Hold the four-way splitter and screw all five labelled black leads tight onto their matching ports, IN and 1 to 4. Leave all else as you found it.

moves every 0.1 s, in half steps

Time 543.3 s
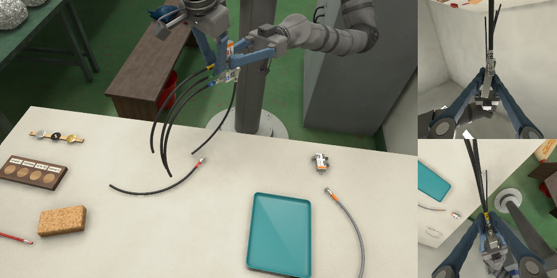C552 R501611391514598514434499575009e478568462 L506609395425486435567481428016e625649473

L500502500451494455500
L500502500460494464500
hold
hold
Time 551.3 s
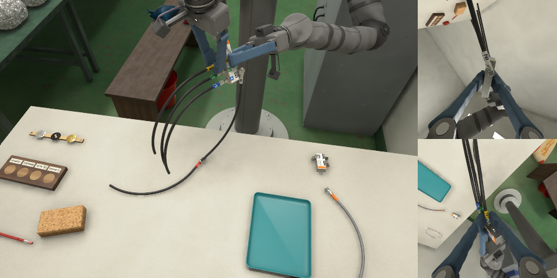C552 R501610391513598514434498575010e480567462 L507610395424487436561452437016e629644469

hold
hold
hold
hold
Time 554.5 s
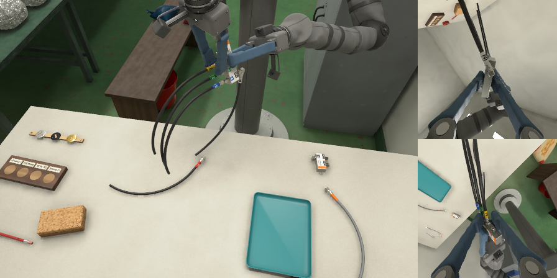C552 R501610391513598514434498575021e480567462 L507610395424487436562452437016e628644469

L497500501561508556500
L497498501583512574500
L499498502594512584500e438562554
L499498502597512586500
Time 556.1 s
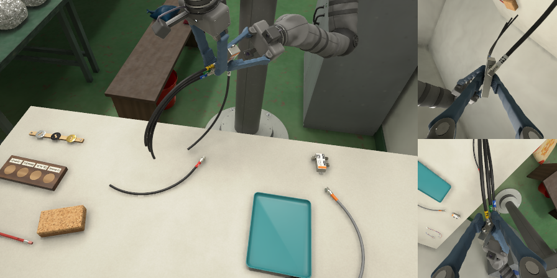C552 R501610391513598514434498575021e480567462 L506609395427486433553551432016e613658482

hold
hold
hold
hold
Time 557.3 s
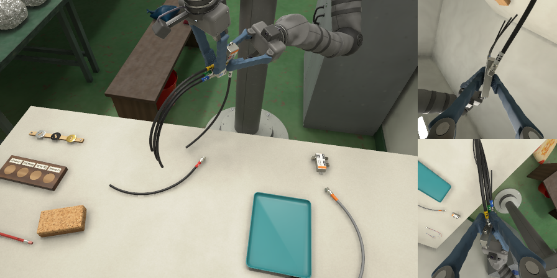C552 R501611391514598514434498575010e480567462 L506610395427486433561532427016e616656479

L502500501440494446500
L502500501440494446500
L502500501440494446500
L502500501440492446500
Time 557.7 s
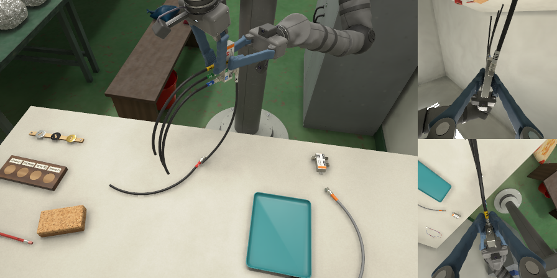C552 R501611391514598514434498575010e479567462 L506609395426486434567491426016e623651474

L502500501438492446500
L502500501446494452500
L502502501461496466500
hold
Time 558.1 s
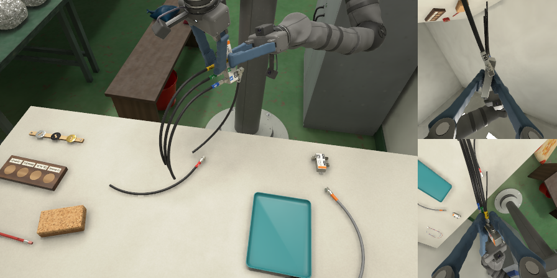C552 R501611391514598514434499575010e479567462 L506609395425486435563455436016e628645470

hold
hold
hold
hold
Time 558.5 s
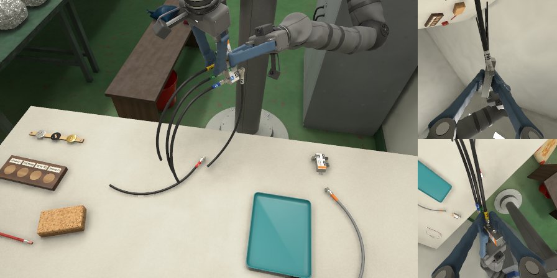C552 R501611391513598514434499575010e479568462 L507609395425487436561451438016e628644469

hold
hold
hold
hold
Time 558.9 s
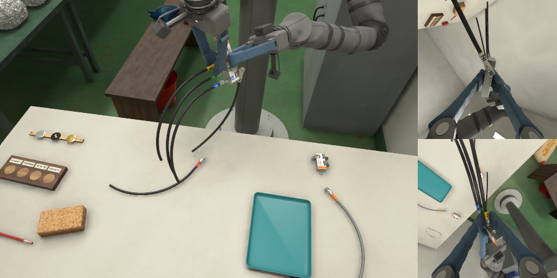C552 R501611391513598513434499575010e478568462 L507609395425487436561451438016e628644469

hold
hold
R499496502503500499511
hold
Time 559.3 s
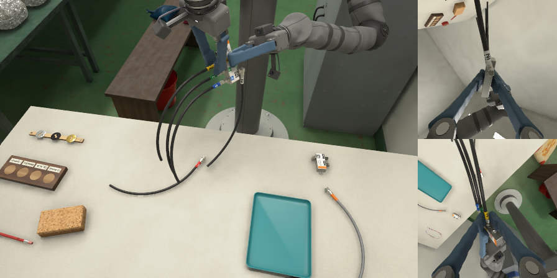C552 R501611391513598514434499575010e479568462 L507609395425487436561451438016e628644469

L501502503
hold
hold
hold
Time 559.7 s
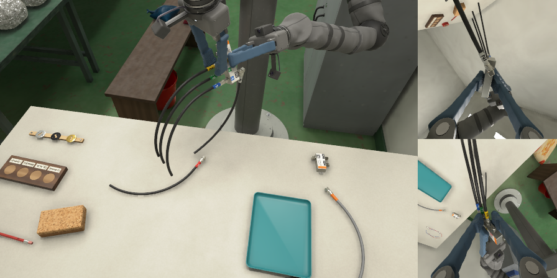C552 R501610391514598514434498575021e480567462 L507610395425487436561450438016e629644469

hold
hold
L500500500506502505500
L500500500526504524500
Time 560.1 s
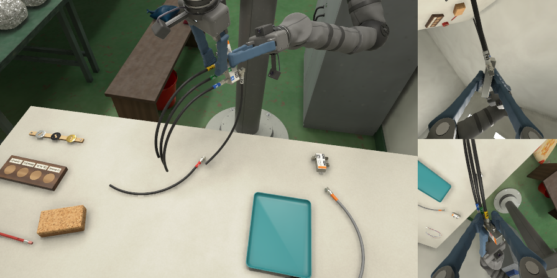C552 R501610391514598515434498575021e481567462 L507610395425487436561451438016e629644469

R502498501 L497500501546506542500
L497500501563508557500
L499498502563508557500
L499500502546506542500e471530526
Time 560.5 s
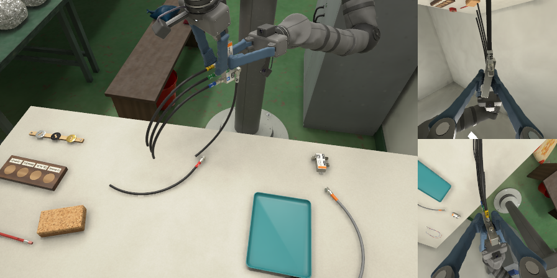C552 R501610391514598515434498575021e481566462 L506610395425486435566485427016e624650473

L500500500526502524500
L500500500
hold
hold
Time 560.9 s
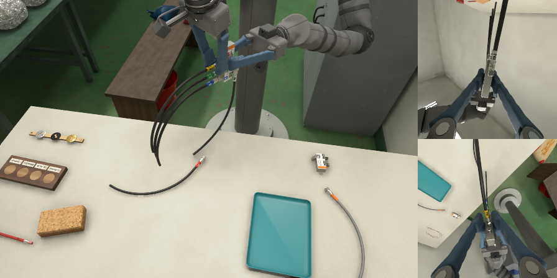C552 R501610391514598515434498575021e481566462 L506610395426486434567500425016e622652475

hold
hold
L500498500
hold
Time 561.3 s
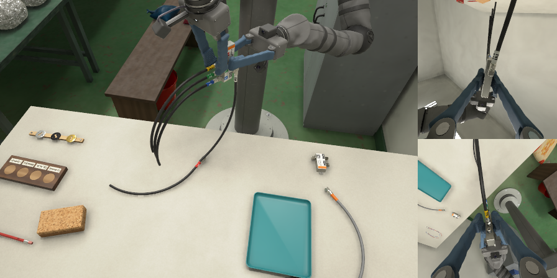C552 R501610391514598515434498575021e481566462 L506610395426486434567500425016e622652475

R500500500500502500479
hold
hold
hold
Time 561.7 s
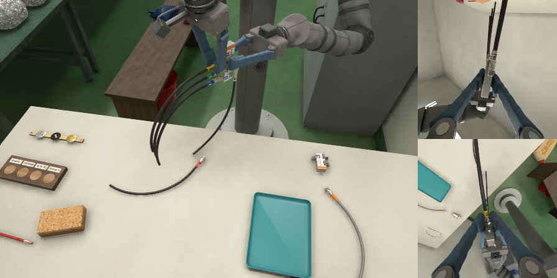C552 R501610391514598515434498575010e480567462 L506610395426486434567500425016e622652475

hold
hold
hold
hold
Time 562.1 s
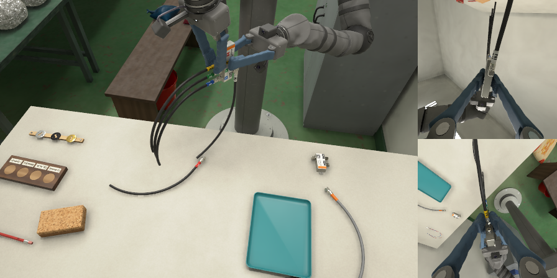C552 R501610391514598515434498575010e480567462 L506610395426486434567500425016e622652475

hold
L500498500489500490500
L500498500475498478500
L500498500461496466500
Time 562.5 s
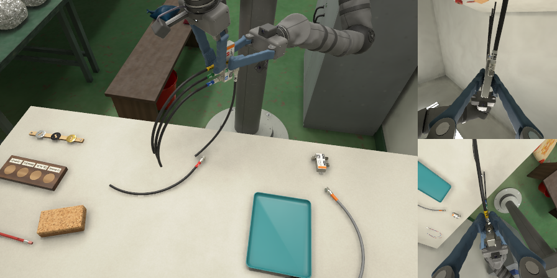C552 R501610391514598515434498575010e480567462 L506610395426486434567495426016e623651474

L500500500453496460500
L499500502459496465500
L499500502472498476500
hold
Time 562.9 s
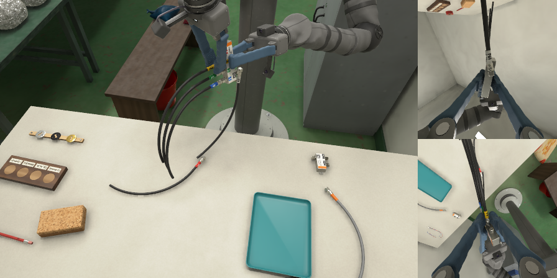C552 R501610391514598514434499575010e479567462 L507609395425486435565469431016e626647471

R499500502
hold
hold
hold
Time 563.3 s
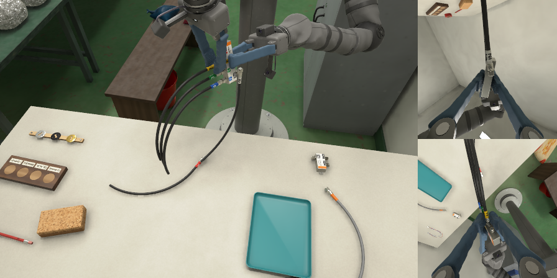C552 R501610391514598514434499575010e479567462 L507609395425486435565466432016e627647471

hold
hold
hold
hold
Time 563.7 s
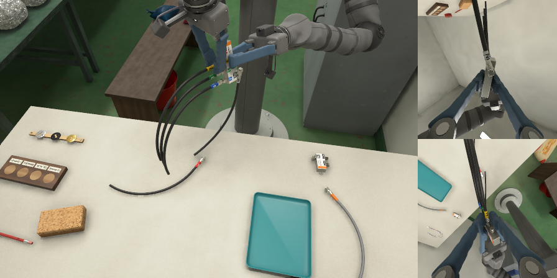C552 R501610391514598514434499575010e479567462 L506609395425486435565465432016e627647471

hold
hold
hold
hold
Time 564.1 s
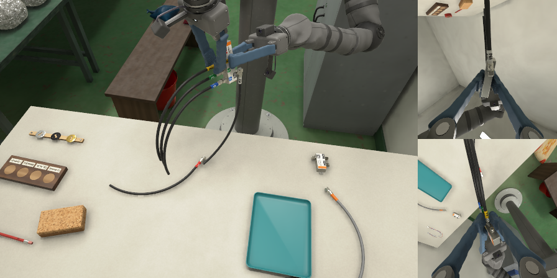C552 R501610391514598514434499575010e479567462 L506609395425486435565465432016e627647471

hold
hold
hold
hold
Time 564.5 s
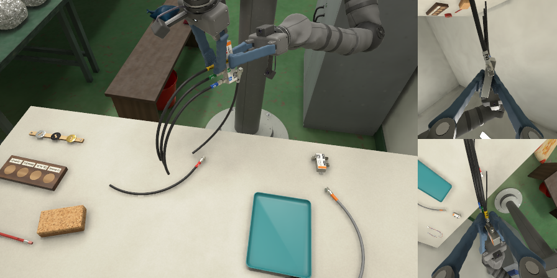C552 R501610391514598514434499575010e479567462 L506609395425486435565465432016e627647471

hold
hold
hold
hold
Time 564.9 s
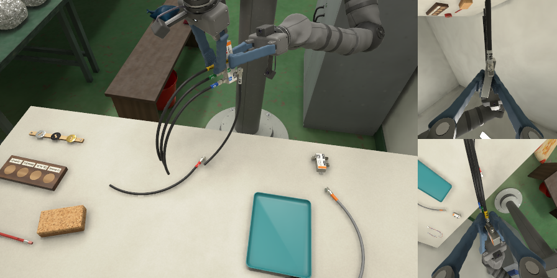C552 R501610391514598514434499575010e479567462 L506609395425486435565465432016e627647471

hold
hold
hold
hold
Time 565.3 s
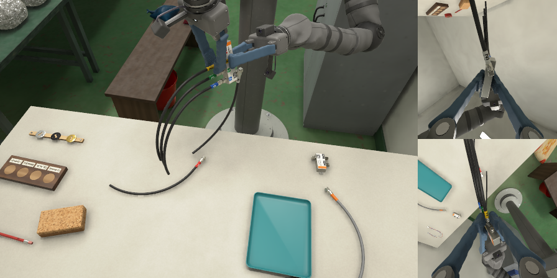C552 R501610391514598514434499575010e479567462 L506609395425486435565465432016e627647471

hold
hold
hold
hold
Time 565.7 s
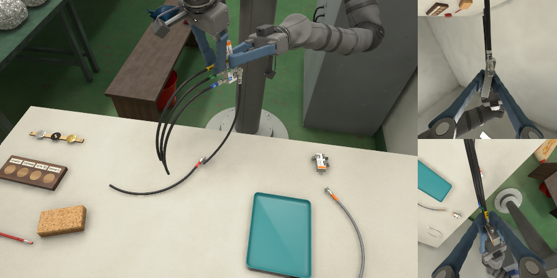C552 R501610391514598514434499575010e479567462 L506609395425486435565465432016e627647471

hold
hold
hold
hold
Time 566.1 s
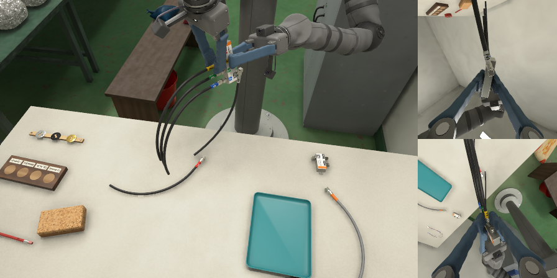C552 R501610391514598514434499575010e479567462 L506609395425486436565465432016e627647471

hold
hold
hold
hold
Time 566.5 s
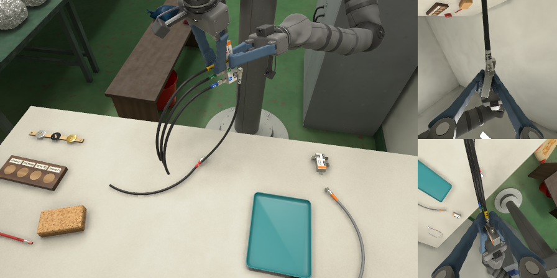C552 R501610391514598514434499575010e479567462 L506609395425486436565465432016e627647471

hold
hold
hold
hold
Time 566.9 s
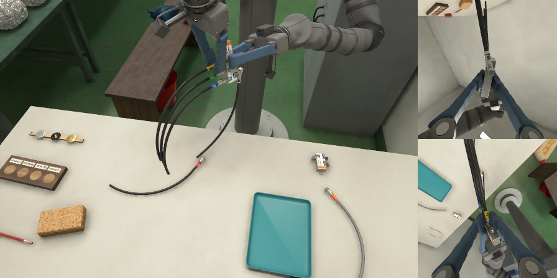C552 R501610391514598514434499575010e479567462 L506609395425486436565465432016e627647471

hold
hold
hold
hold
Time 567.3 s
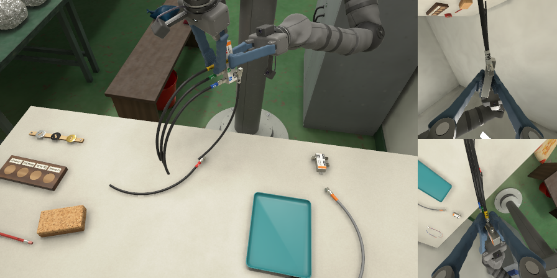C552 R501610391514598514434499575010e479567462 L506609395425486436565465432016e627647471

hold
hold
hold
hold
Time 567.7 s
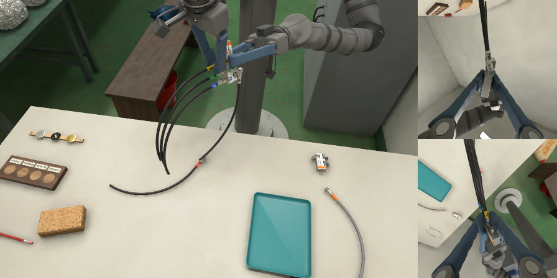C552 R501610391514598514434499575010e479567462 L506609395425486436565465432016e627647471

hold
hold
hold
hold
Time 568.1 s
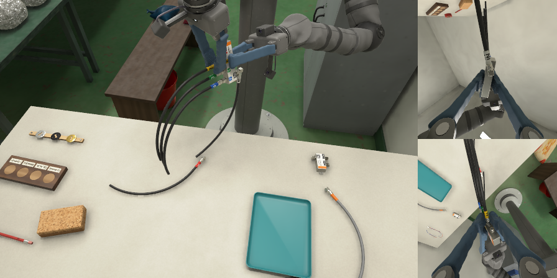C552 R501610391514598514434499575010e479567462 L506609395425486436565465432016e627647471

hold
hold
hold
hold
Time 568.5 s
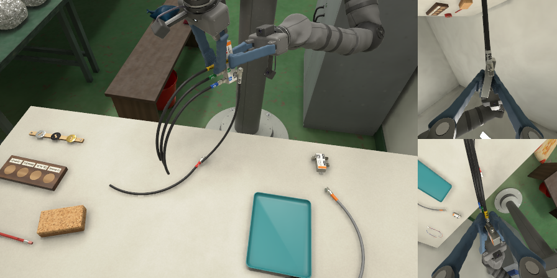C552 R501610391514598514434499575010e479567462 L506609395425486436565465432016e627647471

hold
hold
hold
hold
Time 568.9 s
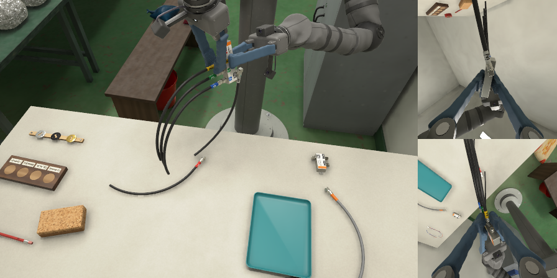C552 R501610391514598514434499575010e479567462 L506609395425486436565465432016e627647471

hold
hold
hold
hold
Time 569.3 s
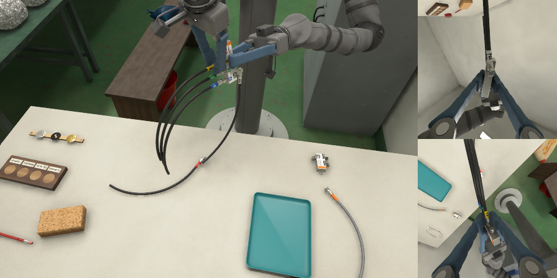C552 R501610391514598514434499575010e479567462 L506609395425486436565465432016e627647471

hold
hold
hold
hold
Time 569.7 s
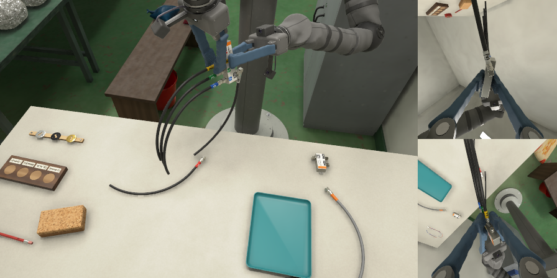C552 R501610391514598514434499575010e479567462 L506609395425486436565465432016e627647471

hold
hold
hold
hold
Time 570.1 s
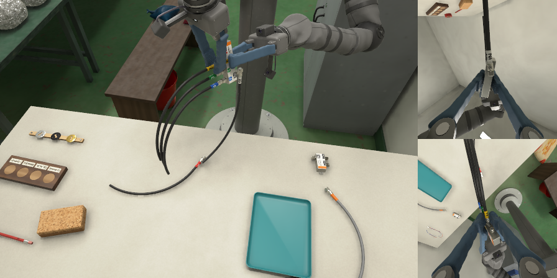C552 R501610391514598514434499575010e479567462 L506609395425486436565465432016e627647471

hold
hold
hold
hold
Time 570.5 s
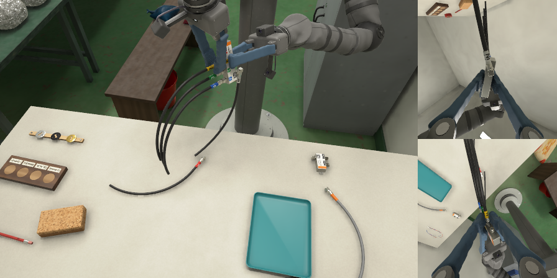C552 R501610391514598514434499575010e479567462 L506609395425486436565465432016e627647471

hold
hold
hold
hold
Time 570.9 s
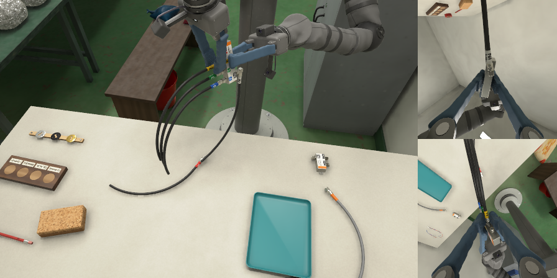C552 R501610391514598514434499575010e479567462 L506609395425486436565465432016e627647471

hold
hold
hold
hold
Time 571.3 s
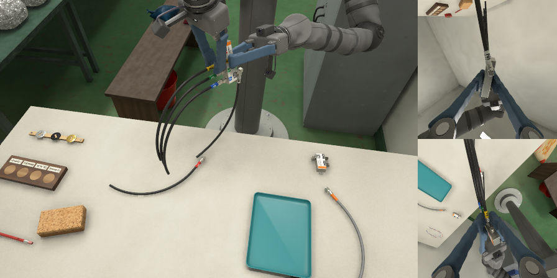C552 R501610391514598514434499575010e479567462 L506609395425486436565465432016e627647471

hold
hold
hold
hold
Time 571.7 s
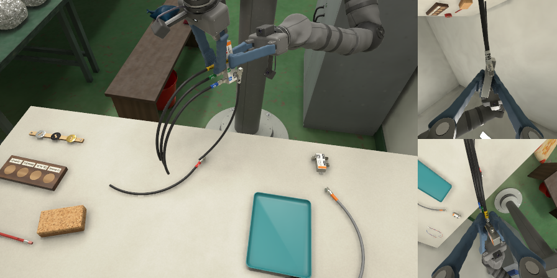C552 R501610391514598514434499575010e479567462 L506609395425486436565465432016e627647471

hold
hold
hold
hold
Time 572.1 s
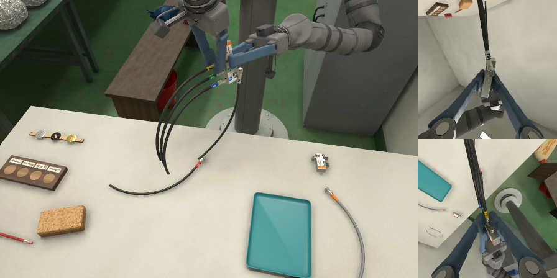C552 R501610391514598514434499575010e479567462 L506609395425486436565465432016e627647471

hold
hold
hold
hold
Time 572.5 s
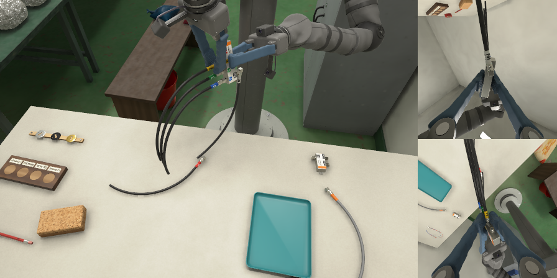C552 R501610391514598514434499575010e479567462 L506609395425486436565465432016e627647471

hold
hold
hold
hold
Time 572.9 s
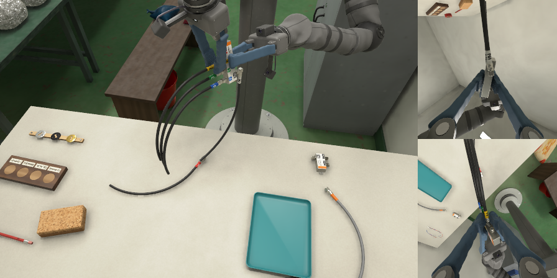C552 R501610391514598514434499575010e479567462 L506609395425486436565465432016e627647471

hold
hold
hold
hold
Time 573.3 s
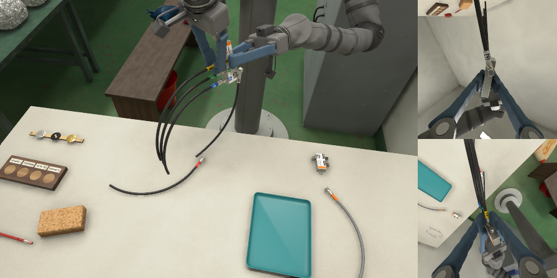C552 R501610391514598514434499575010e479567462 L506609395425486436565465432016e627647471

hold
hold
hold
hold
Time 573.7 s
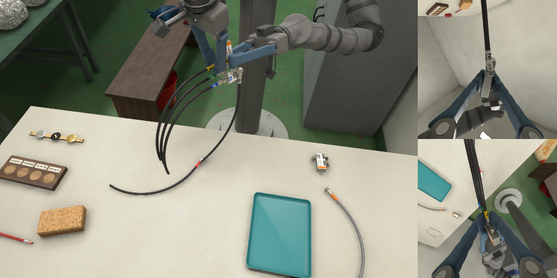C552 R501610391514598514434499575010e479567462 L506609395425486436565465432016e627647471

hold
hold
hold
hold
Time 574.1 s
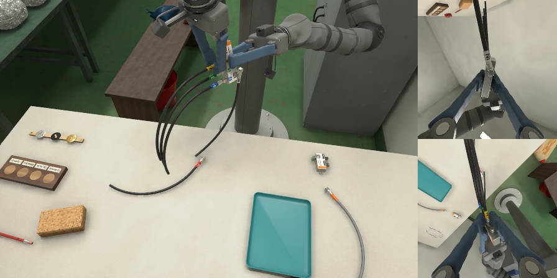C552 R501610391514598514434499575010e479567462 L506609395425486436565465432016e627647471

hold
hold
hold
hold
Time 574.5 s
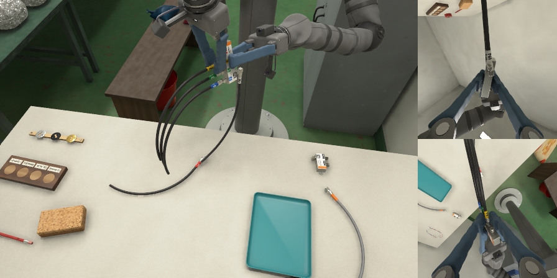C552 R501610391514598514434499575010e479567462 L506609395425486436565465432016e627647471

hold
hold
hold
hold
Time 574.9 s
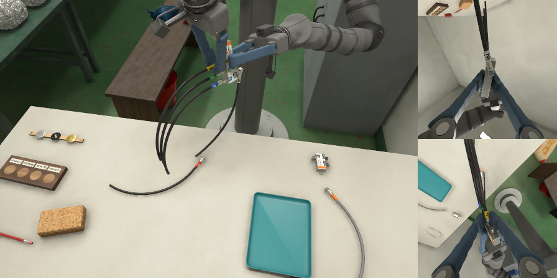C552 R501610391514598514434499575010e479567462 L506609395425486436565465432016e627647471

hold
hold
hold
hold
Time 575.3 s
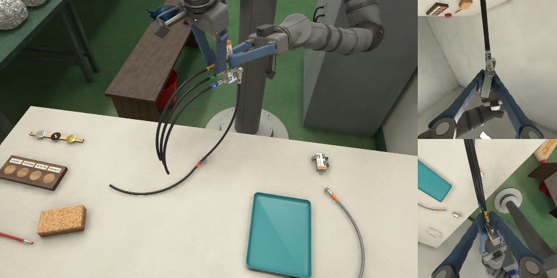C552 R501610391514598514434499575010e479567462 L506609395425486436565465432016e627647471

hold
hold
hold
hold
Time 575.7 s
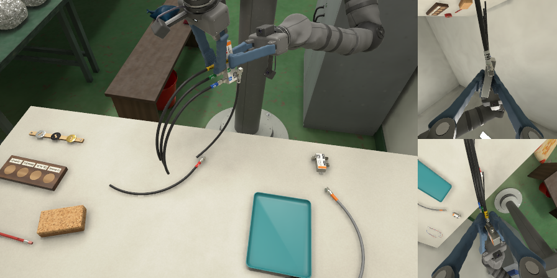C552 R501610391514598514434499575010e479567462 L506609395425486436565465432016e627647471

hold
hold
hold
hold
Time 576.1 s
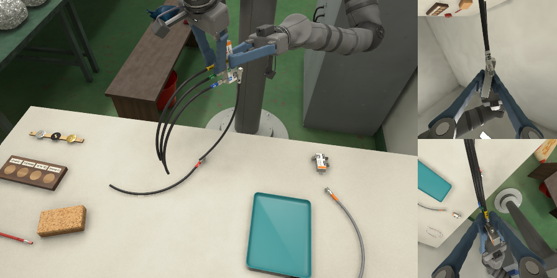C552 R501610391514598514434499575010e479567462 L506609395425486436565465432016e627647471

hold
hold
hold
hold
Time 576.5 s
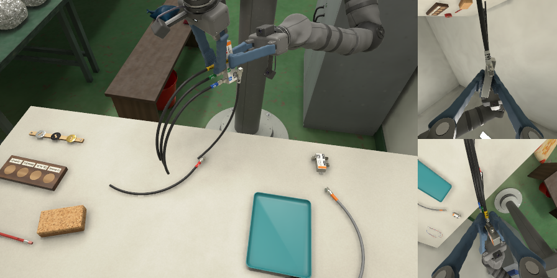C552 R501610391514598514434499575010e479567462 L506609395425486436565465432016e627647471

hold
hold
hold
hold
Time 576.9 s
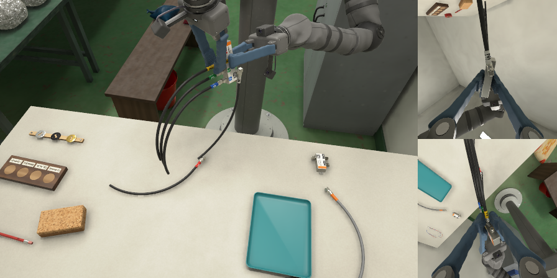C552 R501610391514598514434499575010e479567462 L506609395425486436565465432016e627647471

hold
hold
hold
hold
